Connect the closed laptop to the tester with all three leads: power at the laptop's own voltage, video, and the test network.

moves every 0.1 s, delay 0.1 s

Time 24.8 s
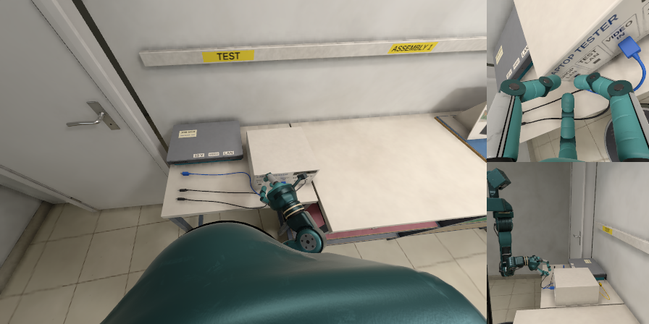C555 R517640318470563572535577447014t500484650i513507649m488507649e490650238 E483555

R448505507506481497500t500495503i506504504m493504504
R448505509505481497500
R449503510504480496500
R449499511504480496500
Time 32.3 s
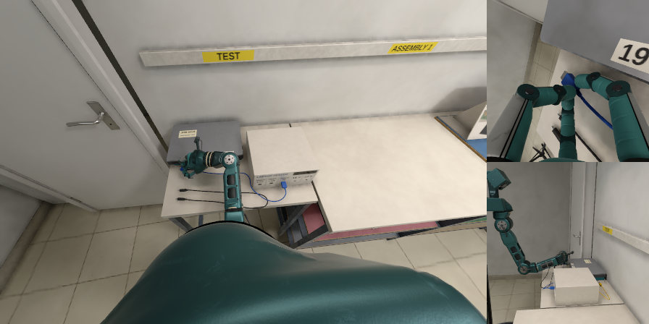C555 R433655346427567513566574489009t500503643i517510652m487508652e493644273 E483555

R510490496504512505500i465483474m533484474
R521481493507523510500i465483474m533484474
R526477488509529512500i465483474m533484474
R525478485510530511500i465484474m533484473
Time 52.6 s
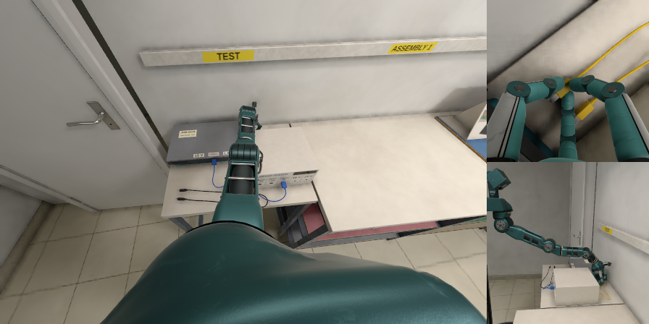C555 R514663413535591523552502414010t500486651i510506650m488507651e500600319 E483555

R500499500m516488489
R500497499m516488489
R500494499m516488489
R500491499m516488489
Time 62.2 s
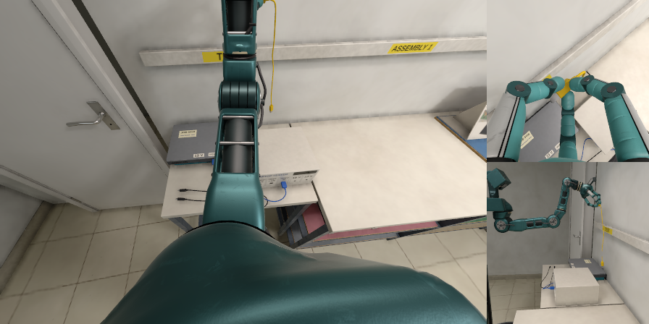C555 R512526398539567563550542424009t500486651i510506650m488507651e497557327 E483555

Rt498513493i496500499m515483487
Rt498513493i496500499m515483487
Rt498513493i496500498m515483487
Rt498513493i496500498m515483487
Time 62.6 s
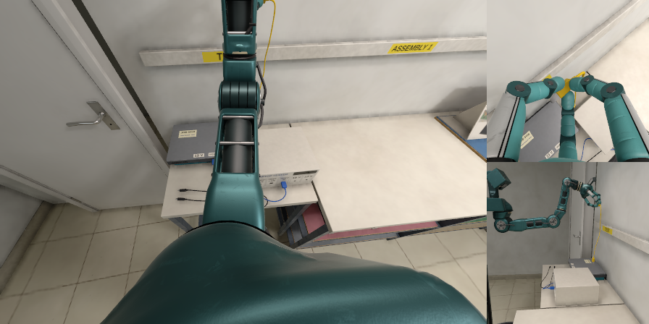C555 R512526398539567563550542424009t500486651i510506651m488507651e497557327 E483555

Rt498513493i496500498m515483487
Rt498513493i496500499m515483487
Rt498513493i496500499m515483487
Rt498513493i496500499m515483487
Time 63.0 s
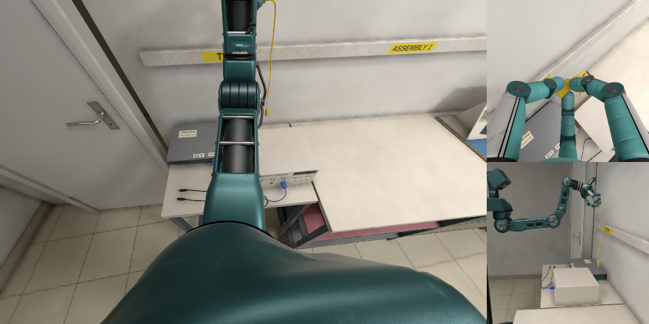C555 R512526398539567563550542424009t500486651i510506651m488507651e497557327 E483555

Rt498513493i497500499m515483487
Rt498513493i497500499m515483487
Rt498513493i497500499m515483487
Rt498513493i497500499m515483487
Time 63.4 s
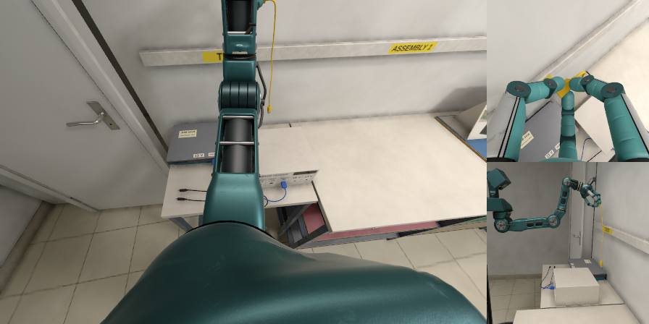C555 R512526398539567563550542424009t500486651i510506651m488507651e497557327 E483555

Rt498513493i497500499m515483487
Rt498513493i497500499m515483487 B500500504
Rt498513493i497500499m515483487 B500500515
Rt498513493i497500499m515483487 B501500529
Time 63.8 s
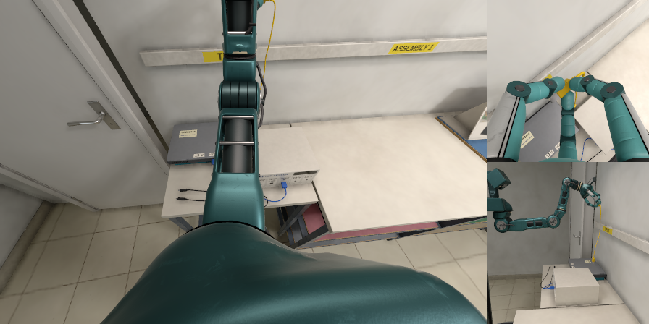C555 R512526398539567563550542424009t500486651i510506651m488507651e498557327 E483555

R497500500500499500500t498513493i497500499m515483487 B502500544
Rt498513493i497500499m515483487 B502500555
R497500501t498513493i497500499m515483487 B502500564
Rt498513493i497500499m515483487 B502500570
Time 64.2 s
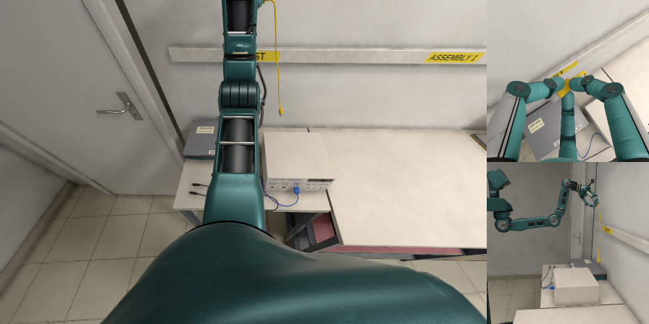C555 R511526398538567563550542425009t500486651i510506651m488507651e500557327 E483555

R499499499t498513493i497500499m515483487 B502500574
Rt499513493i497501499m515483487 B502500574
Rt499513493i497501499m515483487 B502500571
Rt499513493i497501499m515483487 B502500564
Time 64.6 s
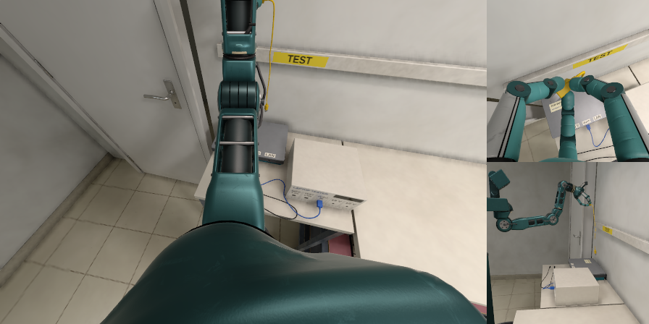C555 R511526398539567563550542424009t500486651i510506651m488507651e497557327 E483555

Rt499513493i497501499m515483487 B502500555
Rt499513493i497501499m515483487 B502500544
R502500499t499513493i497501499m515483487 B501500531
Rt499513493i497501499m515483487 B501500517
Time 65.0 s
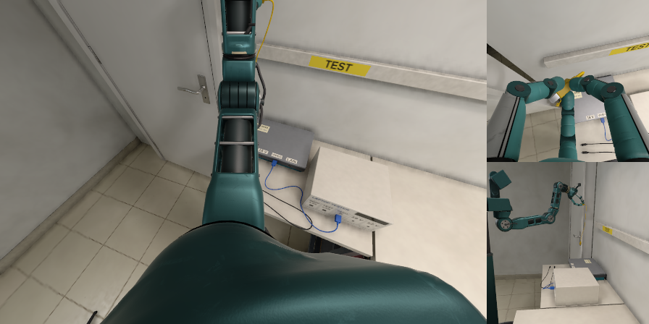C555 R511526398539567563550542424009t500486651i510506650m488507651e497557327 E483555

R504500500t499513493i497501499m515483487
R503499500t499513493i496501499m515483487
Rt499513493i496501499m515483487
Rt499513493i496501499m515483487
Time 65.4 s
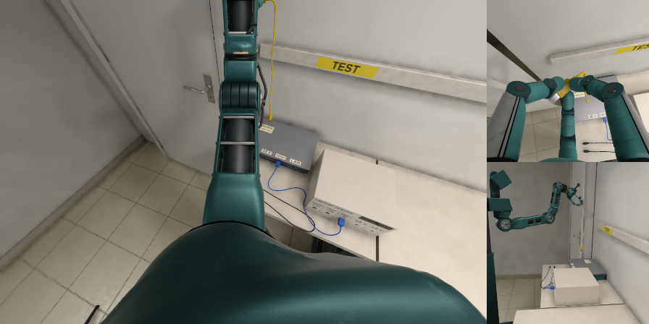C555 R512526398539567563550542424009t500486651i510506650m488507651e497557327 E483555

Rt499513493i497501499m515483487
Rt499513493i497501499m515483487
Rt499513493i496501499m515483487
Rt499513493i496501499m515483487
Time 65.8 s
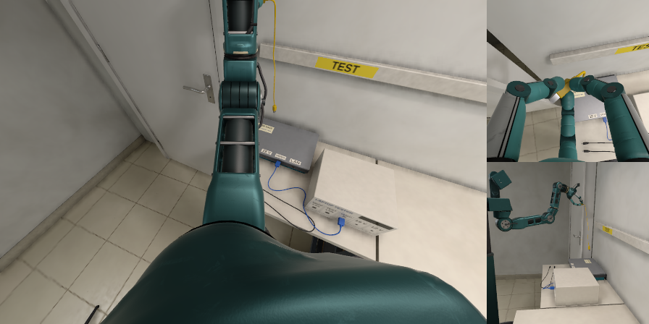C555 R511526398539567563550542425009t500486651i510506650m488507651e498557327 E483555

Rt499513493i496501499m515483487
Rt499513493i496501499m515483487
Rt499513493i497501499m515483487
Rt499513493i497501499m515483487
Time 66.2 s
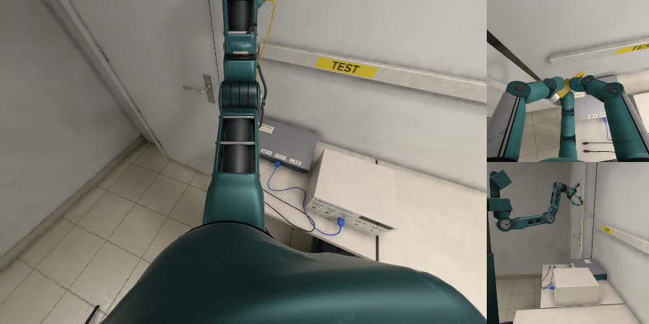C555 R511526398538567563550542425009t500486651i510506651m488507651e498557327 E483555

Rt499513493i496501499m515483487
Rt499513493i496501499m515483487
Rt499513493i496501499m515483487
Rt499513493i496501499m515483487
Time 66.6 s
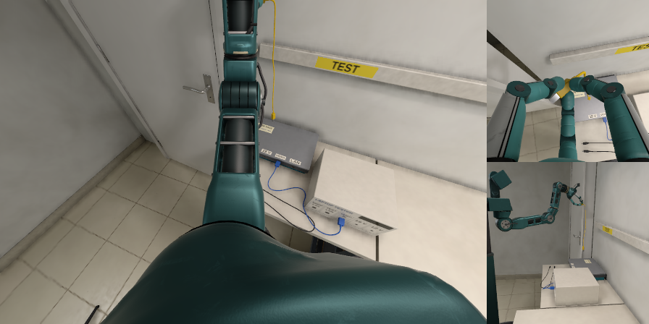C555 R511526398538567563550542424009t500486651i510506651m488507651e498557327 E483555

Rt499513493i496501499m515483487
Rt499513493i496501499m515483487
Rt499513493i496501499m515483487
Rt499513493i496501499m515483487
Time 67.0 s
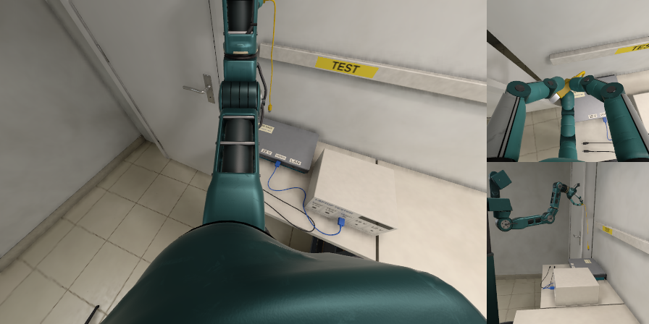C555 R511526398539567563550542425009t500486651i510506651m488507651e498557327 E483555

Rt499513493i496501499m515483487
Rt499513493i496501499m515483487
Rt499513493i496501499m515483487
Rt499513493i496501499m515483487
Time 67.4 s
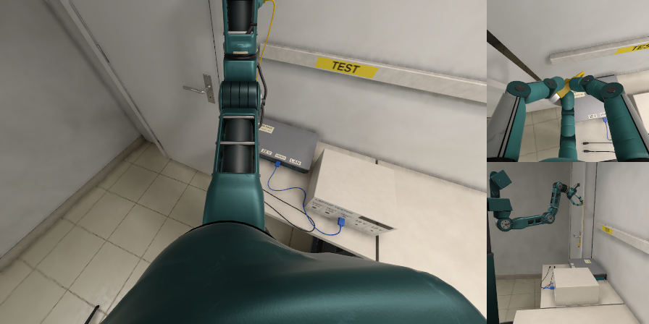C555 R511526398538567563550542425009t500486651i510506651m488507651e498557327 E483555

Rt499513493i496501498m515483487
R506504501499502500500t499513493i496501498m515483487
R520513505498508501500t499513493i497501499m515483487
R532521508497513502500t499513493i496501499m515483487
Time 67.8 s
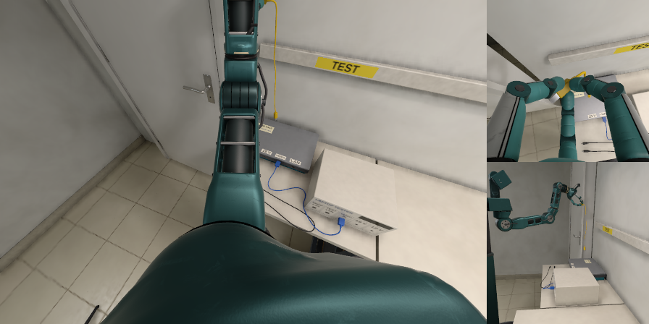C555 R513527398540568562548542423009t500486651i510506650m488507651e498557327 E483555

R536525509497515503500t499513493i496501499m515483487
R534525506497514503500t499513493i496501499m515483487
R530525499496511502500t499513493i496501499m515483487
R524524492496509502500t499513493i496501499m515483487
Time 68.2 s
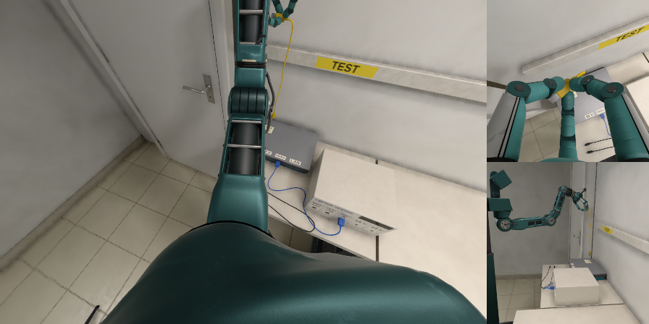C555 R530539400549573547528538412009t500486651i510506650m488507651e503562327 E483555

R519524486496507502500t499513493i496501499m515483487
R516525481495504502500t499513493i496501499m515483487
R513526479495503502500t499513493i496501499m515483487
R513526478495503502500t499513493i496501499m515483487
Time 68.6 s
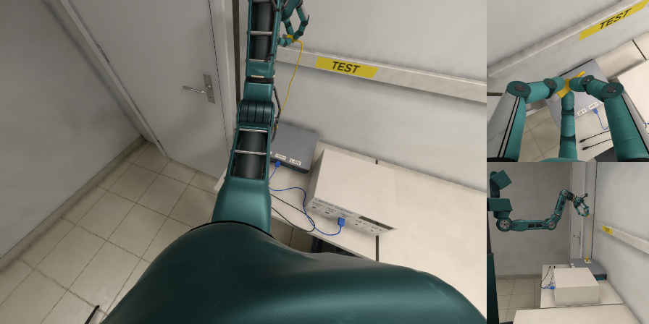C555 R537549394550577540521534408009t500486651i510506651m488507651e507568326 E483555

R513526477495503502500t499513493i496501499m515483487
R513526477495503501500t499513493i496501499m515483487
R514527477496504501500t499513493i496501499m515483487
R514528476496504502500t499513493i496501499m515483487
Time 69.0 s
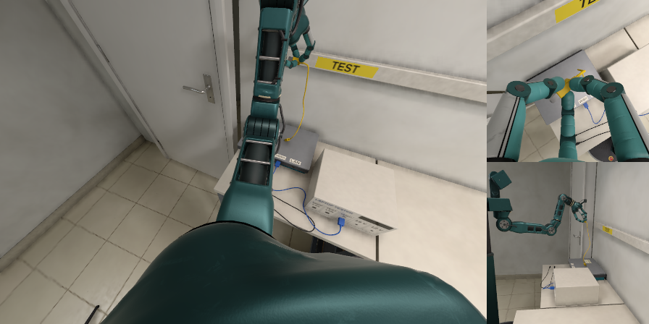C555 R543562383550581532515528405009t500486651i510506651m488507651e512581324 E483555

R514529476496504502500t499513493i496501499m515483487
R514530477496504501500t499513493i496501499m515483487
R515530477497504501500t499513493i496501499m515483487
R515529476497504501500t499513493i496501499m515483487
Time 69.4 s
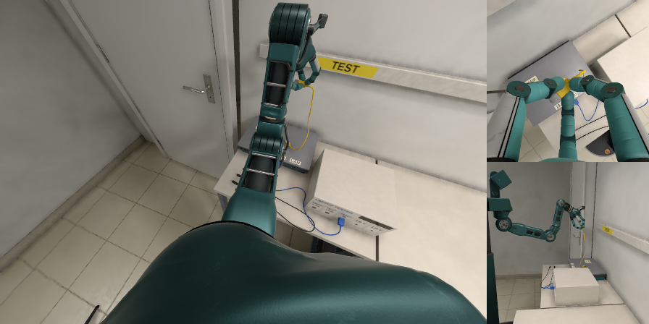C555 R549575372550583525509524403009t500486651i510506651m488507651e516593319 E483555

R515529477497504502500t499513493i496501499m515483487
R513529478496503502500t499513493i496501499m515483487
R512528480496503501500t499513493i496501499m515483487
R510527483496502501500t499513493i496501499m515483487
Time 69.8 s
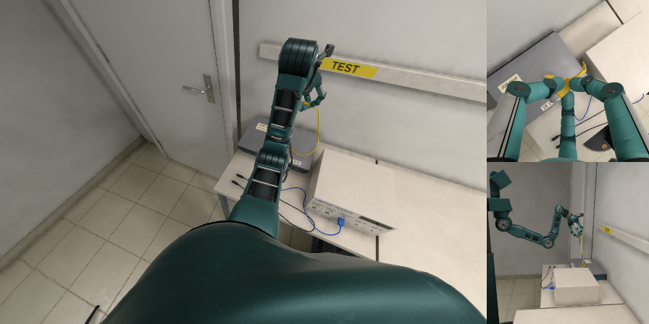C555 R555587363549585519504519402009t500486651i510506651m488507651e520603314 E483555

R507526485497502502500t499513493i496501498m515483487
R505524487497502502500t499513493i496501498m515483487
R504521489497501501500t499513493i496501499m515483487
R503516492497500501500t499513493i496501499m515483487
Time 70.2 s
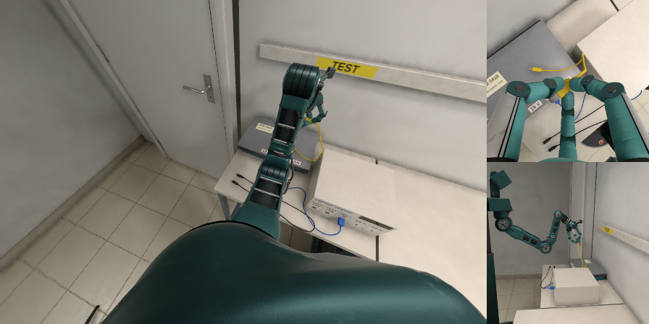C555 R558598357547587514501515401009t500486651i510506650m488507651e521611308 E483555

R502511495498500501500t499513493i496501499m515483487
R502507497t499513493i496501499m515483487
Rt499513493i496501499m515483487
Rt499513493i496501499m515483487
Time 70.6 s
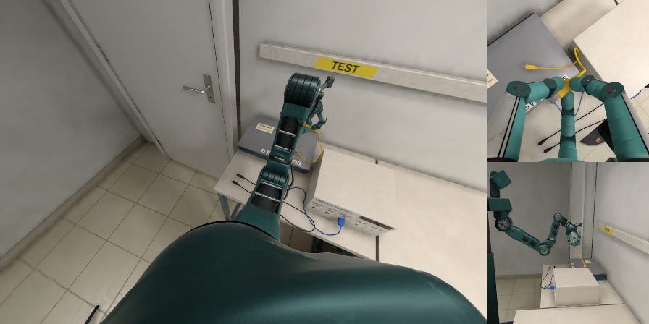C555 R558601355547588512501513401009t500486651i510506650m488507651e522613306 E483555

R500500500t499513493i496501499m515483487
Rt499513493i496501499m515483487
R496504501499501500500t499513493i496501499m515483487
R488514505498501500500t499513493i496501499m515483487
R480524510498501501500t499513493i496501499m515483487
R477527511498501501500t499513493i496501499m515483487
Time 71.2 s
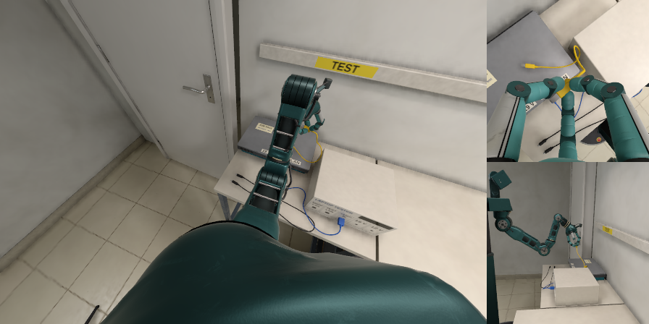C555 R555605357547588510500511401009t500486651i510506651m488507651e517616306 E483555

R477527511498501500500t499513493i496501499m515483487
R479526511497501500500t499513493i496501499m515483487
R480527511t499513493i496501499m515483487
R480527511498501501500t499513493i496501499m515483487
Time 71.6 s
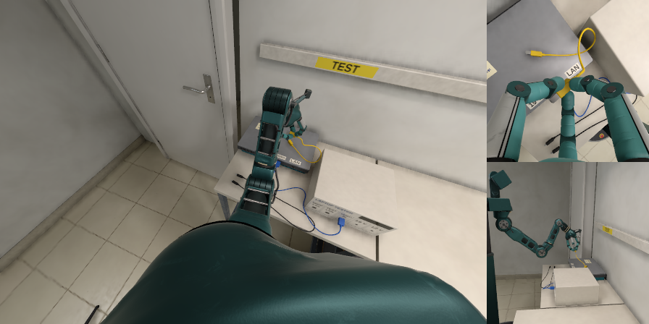C555 R547615361546588506499508400009t500486651i510506651m488507651e511621304 E483555

R481526512498502501500t499513493i496501499m515483487
R481526513t499513493i496501499m515483487
R482526513498501500500t499513493i496501499m515483487
R483526512498501500500t499513493i496501499m515483487
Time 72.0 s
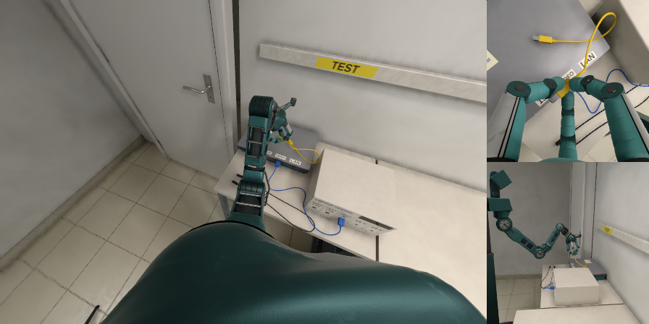C555 R539627366545589503496505400009t500486651i510506651m488507651e505624302 E483555

R483525512498501501500t499513493i496501499m515483487
R484523512499502501500t499513493i496501499m515483487
R485521512499502501500t499513493i496501499m515483487
R487520511t499513493i496501499m515483487
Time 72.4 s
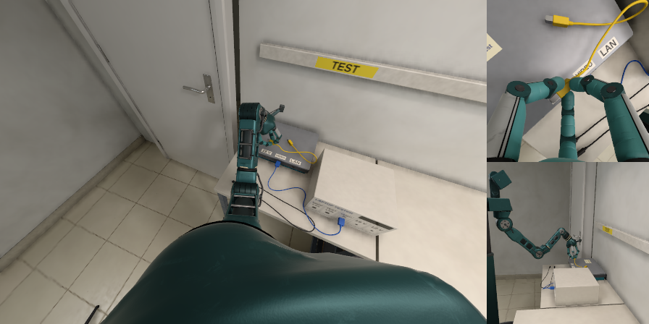C555 R531639372545589499493502400009t500486651i510506651m488507651e499625301 E483555

R489517509500501500500t499513493i496501499m515483487
R491515507500501500500t499513493i496501499m515483487
R494512505t499513493i496501499m515483487
R497508503t499513493i496501499m515483487
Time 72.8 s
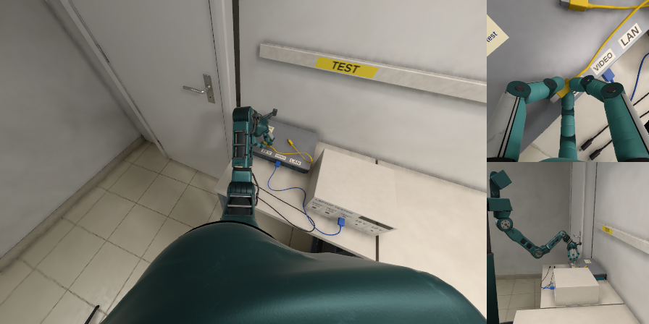C555 R526646375545589497492501400009t500486651i510506651m488507651e497626301 E483555

R498506501t499513493i496501499m515483487
R498504500t499513493i496501499m515483487
R499503500t499508496i498501499m510491493
Rt500501499i499500500m502498499
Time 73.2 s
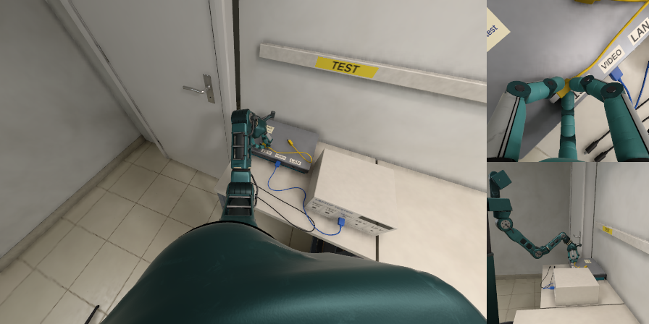C555 R525649376544590497492501400009t500486651i510506651m488507651e497626301 E483555

R500500500t500499500i501500500m499500500
Rt500499500i502501500m499501500
Rt500498500m499501500
Rt500498500i503502501m499501500
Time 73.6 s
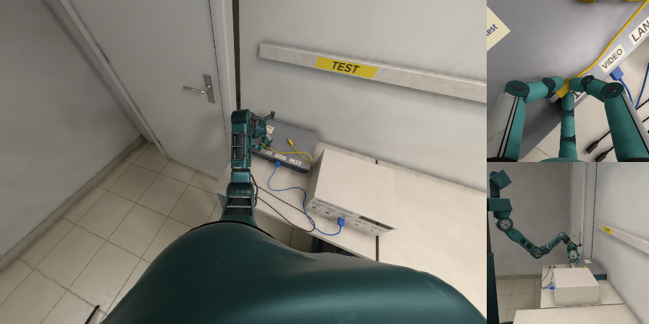C555 R525649376544590497492501400012t500484651i510506650m486508652e497626301 E483555

Ri503502501
Rm499500499
R500499500t500499500i504502501m498501500
R500498500t500498501i504502501
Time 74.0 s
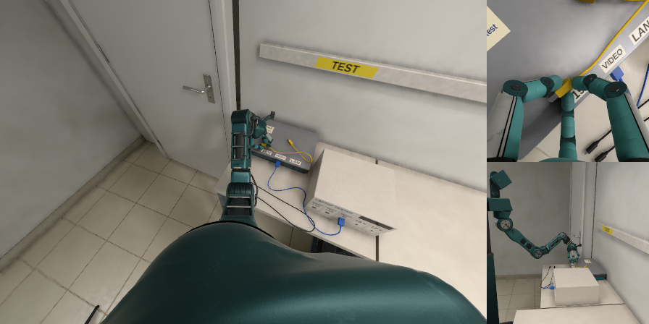C555 R525649376544590497492501400017t500482651i513508651m485509651e497626301 E483555

R500495500t500498501m498501501
R500491500t500498501i503501501m498501501
R500488500
R500485500
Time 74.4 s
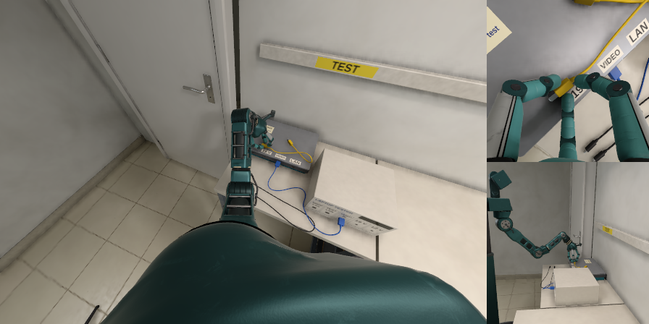C555 R525646376544590497492501400023t500480652i517510652m483510652e497625302 E483555

R500486500
hold
R500498500
hold
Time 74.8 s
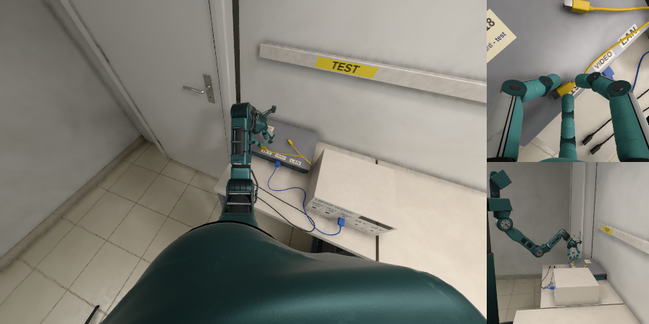C555 R525642376544590498492501400024t500480652i518510652m482510652e497624303 E483555

hold
R503497495504490508500
R506493490509480515500
R509493486512476517500
